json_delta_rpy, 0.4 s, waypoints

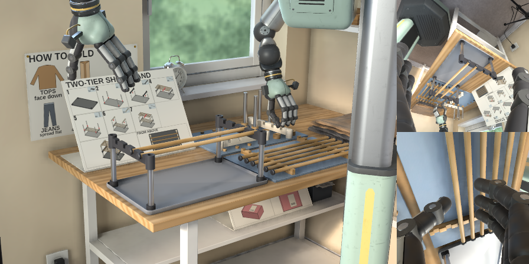R 187 -441 114, -28 22 -93, -73 58 35, 29, tips 0 -24 145, 23 22 147, 0 22 147, -23 23 146. L 460 361 405, -4 -26 -97, 99 -14 0, 126, tips 0 76 145, 23 -74 147, 0 -74 147, -23 -74 147. Base. Camera -114 1518 666, 28 -92 -29, -96 -29 1

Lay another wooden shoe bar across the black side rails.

{"right": {"position": {"x": -8.0, "y": -7.4, "z": -48.9}, "rotation": {"roll": 0.5, "pitch": 0.5, "yaw": 0.0}, "thumb": {"thumb_x": 0.0, "thumb_y": -0.8, "thumb_z": 0.0}, "index": {"index_x": 0.0, "index_y": 0.4, "index_z": -0.4}, "middle": {"middle_x": 0.0, "middle_y": 0.2, "middle_z": -0.2}, "ring": {"ring_x": 0.0, "ring_y": 0.6, "ring_z": -0.2}}, "left": {"position": {"x": 0.0, "y": 0.4, "z": -0.1}}, "base": {"forward": -0.3, "left": 0.6, "turn_left": 0.0}}
